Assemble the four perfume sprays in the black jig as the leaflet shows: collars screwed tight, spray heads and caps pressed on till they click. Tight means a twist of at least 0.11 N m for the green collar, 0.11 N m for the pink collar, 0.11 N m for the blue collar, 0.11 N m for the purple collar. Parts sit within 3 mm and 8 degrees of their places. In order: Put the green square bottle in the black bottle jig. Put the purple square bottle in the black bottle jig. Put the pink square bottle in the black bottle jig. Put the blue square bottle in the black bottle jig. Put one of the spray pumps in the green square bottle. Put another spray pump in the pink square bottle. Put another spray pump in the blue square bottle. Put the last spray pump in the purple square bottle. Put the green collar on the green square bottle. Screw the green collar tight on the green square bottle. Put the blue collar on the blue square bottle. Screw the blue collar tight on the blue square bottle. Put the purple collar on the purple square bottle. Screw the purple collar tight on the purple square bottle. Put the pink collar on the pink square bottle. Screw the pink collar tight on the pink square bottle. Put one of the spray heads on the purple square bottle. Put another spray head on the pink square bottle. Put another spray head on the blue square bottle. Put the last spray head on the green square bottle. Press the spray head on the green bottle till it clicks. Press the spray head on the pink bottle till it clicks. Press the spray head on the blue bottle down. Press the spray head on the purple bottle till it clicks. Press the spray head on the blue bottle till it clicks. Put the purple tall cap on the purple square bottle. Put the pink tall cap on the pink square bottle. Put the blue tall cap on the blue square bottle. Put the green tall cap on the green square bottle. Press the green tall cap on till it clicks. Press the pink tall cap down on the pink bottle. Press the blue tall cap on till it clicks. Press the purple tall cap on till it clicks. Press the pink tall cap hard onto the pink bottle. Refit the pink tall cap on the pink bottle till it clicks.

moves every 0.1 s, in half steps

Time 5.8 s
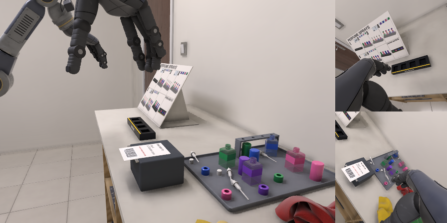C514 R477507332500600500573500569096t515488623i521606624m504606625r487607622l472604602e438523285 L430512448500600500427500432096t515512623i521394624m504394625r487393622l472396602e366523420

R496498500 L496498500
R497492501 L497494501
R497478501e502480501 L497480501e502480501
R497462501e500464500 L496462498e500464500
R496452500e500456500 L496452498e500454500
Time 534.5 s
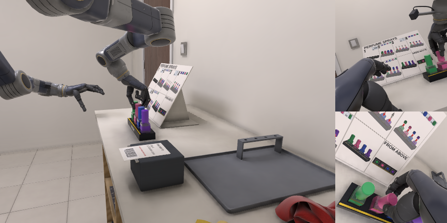C514 R468556483501600500597500523017t515531624i522563625m504562624r490543556l478542551e492484421 L407559523573566484433567468096t515512623i521394624m504394625r487393622l472396602e360530452

R502520496
R502522496
hold
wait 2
R500514496
R500510496e500498500
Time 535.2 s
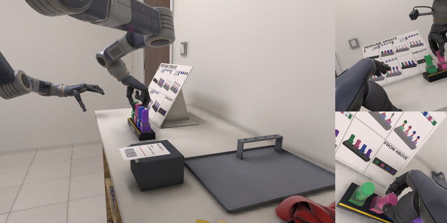C514 R468556483501600500597499523017t515530624i522563625m504562624r490543556l478542551e492484421 L407559523573566484433567468096t515512623i521394624m504394625r487393622l472396602e360530452

R500506496499508502500e496496503
R500502496500516500500
R502500496500528500500
R502502496500538500500
R500502496500540500500
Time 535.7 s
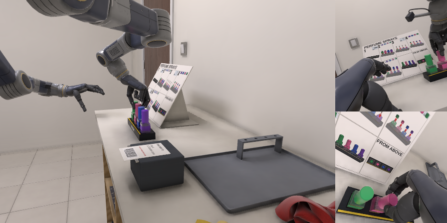C514 R468556483500600500600500504017t512531624i522562625m504563625r490543556l478542551e488485424 L408559524573566484433566467096t515512623i521394624m504394625r487393622l472396602e360530452

R500502496500536500500t510541479i498479491m501479489
R502500496500526500500
R501498498500516500500
R501496498500510500500t511541479i497479492m495476488
R501492498500506500500
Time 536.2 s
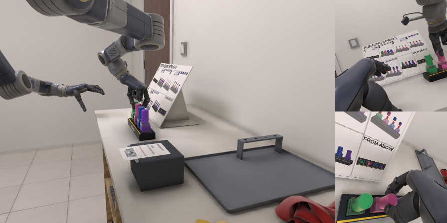C514 R468556483500600499599500483017t511531623i524561625m508564625r490543556l478542551e484487426 L408559523573566484433566468096t515512623i521394624m504394625r487393622l472396602e360530452

R501492498502506501500t513541479
R500492496502506501500
R500494496t514541478m501478488
hold
hold
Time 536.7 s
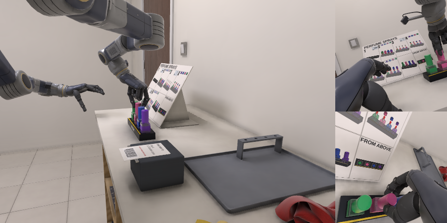C514 R468555483500600500598500480017t514530624i526562625m507562625r490543556l478542551e484487426 L408559523573566484433566468096t515512623i521394624m504394625r487393622l472396602e360530452

hold
R501500498500492500500i494478490e502492501
R499504497500484500500
R499506497500480500500
R499506497500480500500t509539481i498478491m498480490
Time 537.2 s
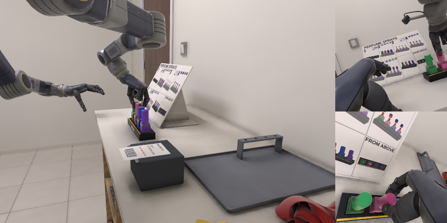C514 R468555483500600499599499488018t517530624i522564626m507562625r490543556l478542551e485486425 L408559523573566484433566468096t515512623i521394624m504394625r487393622l472396602e360530452

R501504498502484501500t506532486i499482493m498484492
R498502499502490501500t504526490i498484494m498487494
Rt502522492i497487495m499490495
R501502498499498502500t502519494i497488496m500492497
Ri498487496
